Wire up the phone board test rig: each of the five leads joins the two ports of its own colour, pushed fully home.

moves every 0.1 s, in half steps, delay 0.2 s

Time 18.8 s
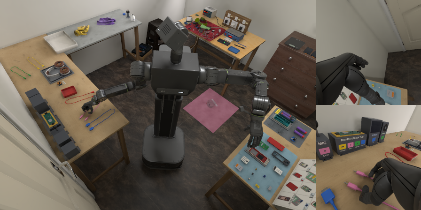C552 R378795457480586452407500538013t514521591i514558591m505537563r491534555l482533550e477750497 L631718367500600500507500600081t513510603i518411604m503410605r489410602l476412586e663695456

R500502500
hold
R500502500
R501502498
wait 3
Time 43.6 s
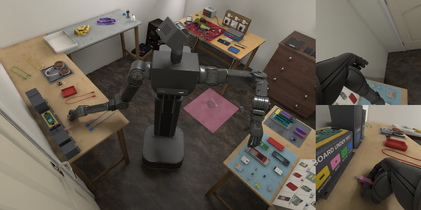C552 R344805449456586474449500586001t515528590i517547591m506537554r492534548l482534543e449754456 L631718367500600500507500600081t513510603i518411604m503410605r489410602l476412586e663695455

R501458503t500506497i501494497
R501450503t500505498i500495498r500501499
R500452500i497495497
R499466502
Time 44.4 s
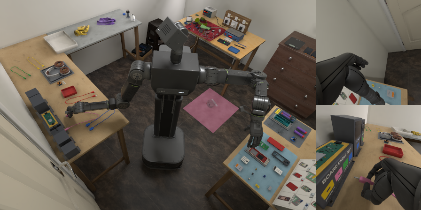C552 R344794449456586473449500586002t515528590i516547592m506538553r492536547l482535543e450755456 L631718366500600500507500600081t513510603i518411604m503410605r489410602l476412586e663695455

R498482506503494497500
R492472510504488495500
R477492504506482491500
R462528493506478490500
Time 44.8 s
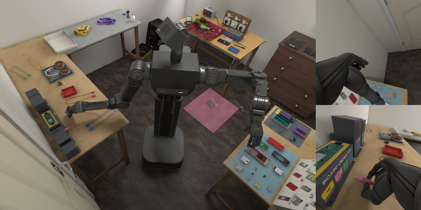C552 R344792450458587473446500584002t515528590i516547592m506538553r492536547l482535543e449755458 L631718366500600500507500600081t513510603i518411604m503410605r489410602l476412586e663695455

R457542483
R461536478501492496500t502507497i501494497
R474520483t502508496i501492496
R488506491500498500500t502510495i501491495
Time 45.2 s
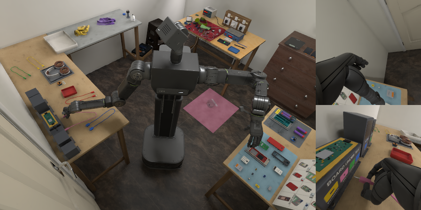C552 R337797447465589472438500579002t515528590i516547592m506538553r492536547l482535543e441750457 L631718367500600500507500600081t513510603i518411604m503410605r489410602l476412586e663695456

Rt501508496i501493496
Rt501505498i501495498
Rt500505498
Ri500495497
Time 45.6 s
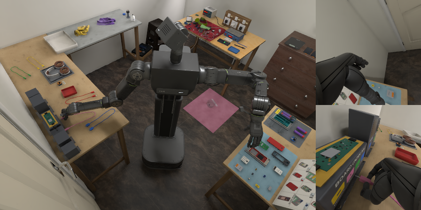C552 R336798446465589472438500578002t516528590i516547592m506538553r492536547l482535543e439749456 L631718367500600500507500600081t513510603i518411604m503410605r489410602l476412586e663695455

hold
R498500499503494499500
R495500496503490497500
R491498494503490497500
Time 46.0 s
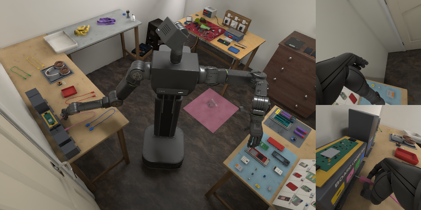C552 R336798446466590472436500577002t516528590i515547592m506538553r492536547l482535543e439749456 L631718366500600500507500600081t513510603i518411604m503410605r489410602l476412586e663695455

R491498494
R493500495
R494500493
R494498493
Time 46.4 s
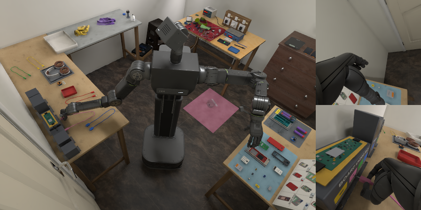C552 R334798445468591472434500575002t516528590i515547592m506538553r492536547l482535543e437748456 L631718367500600500507500600081t513510603i518411604m503410605r489410602l476412586e663695455

R496498494
R494498493t501507497i501493496
R492500493t502509496i502491495
Rt502511495i502489494
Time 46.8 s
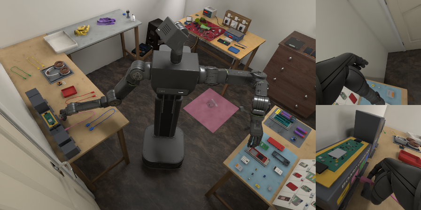C552 R334798444468590472434500575001t515529590i515547591m506538553r492536547l482535543e436747456 L631718367500600500507500600081t513510603i518411604m503410605r489410602l476412586e663695455

Rt503513494i503488493
R497500497t503514493i502486491
hold
hold
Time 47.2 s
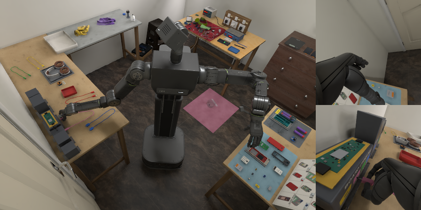C552 R333798443468590472434500575001t514529590i515547591m506538553r492536547l482535543e436747455 L631718367500600500507500600081t513510603i518411604m503410605r489410602l476412586e663695455

Rt503513493i503487492
R498500499
R499500502
R502500505
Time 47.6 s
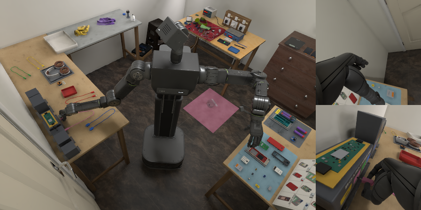C552 R333798443468590472434500575001t514529590i515547591m506538553r492536547l482535543e436747455 L631718367500600500507500600081t513510603i518411604m503410605r489410602l476412586e663695455

R506502507
R509502510
R511500511t502509496i502492495
R511498511t501505498i501495497m500500499
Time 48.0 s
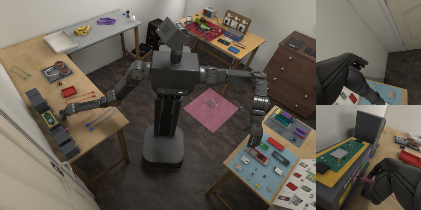C552 R334798444468590472434500575001t515529590i516547591m506538553r492536547l482535543e437747456 L631718366500600500507500600081t513510603i518411604m503410605r489410602l476412586e662695456

R508498507
Rt501505498
Ri501494497
hold
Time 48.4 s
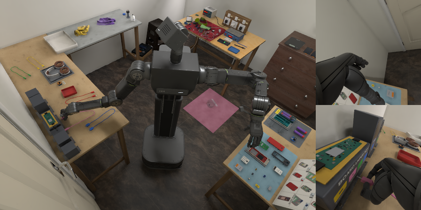C552 R335798445468590472434500575002t516528590i515547591m506538552r492536547l482535543e438748457 L631718367500600500507500600081t513510603i518411604m503410605r489410602l476412586e663695455

hold
R496498499501500498500
R493498495501500496500
R490498494
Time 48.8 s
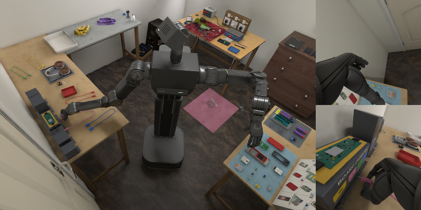C552 R335798445468591472434500575002t516528590i516547592m506538552r492536547l482535543e438748457 L631718367500600500507500600081t513510603i518411604m503410605r489410602l476412586e663695455

R490500494
R491500494
R495500496
R495498496
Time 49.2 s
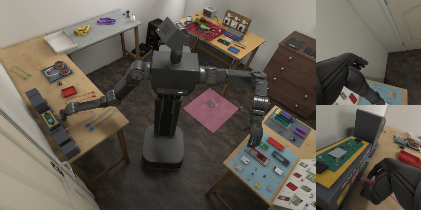C552 R333798444470591473434500575002t516528590i516547592m506538552r492536547l482535543e436746455 L631718366500600500507500600081t513510603i518411604m503410605r489410602l476412586e663695455

R496498494
R492498493t501507497i501492496m500500501
R493498491t502509496i502491494
R492500493t502511495i502489493
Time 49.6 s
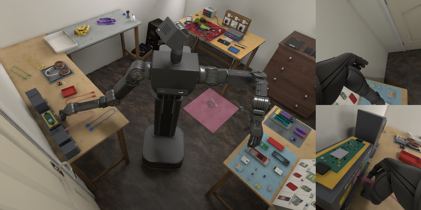C552 R333798443469591472434500575001t515529590i515547591m506538552r492536547l482535543e435746455 L631718367500600500507500600081t513510603i518411604m503410605r489410602l476412586e663695455

Rt502512494i502488492
Rt502515493i501486491
Rt502515492i501485490
Ri503485491
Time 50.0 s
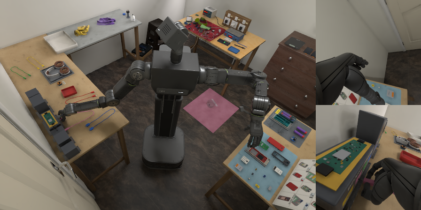C552 R332798443469591472434500575001t514529590i516547591m506538553r492536547l482535543e434745454 L631718367500600500507500600081t513510603i518411604m503410605r489410602l476412586e663695455

R498500499t503514493i503486491
R499500502
R503500503i503487492
R506500507t502513494
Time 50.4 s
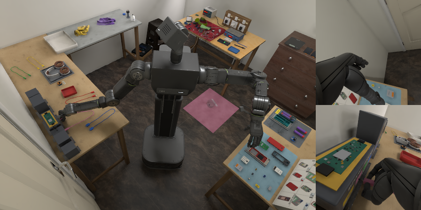C552 R332798443469591472434500575001t514529590i516547592m506538553r492536547l482535543e434745454 L631718367500600500507500600081t513510603i518411604m503410605r489410602l476412586e663695455

R509500510t502510495i502489494
R511498511t501506498i501493497m500500499
R511498511t501505498i501494497
R510500508i500495497m499500500
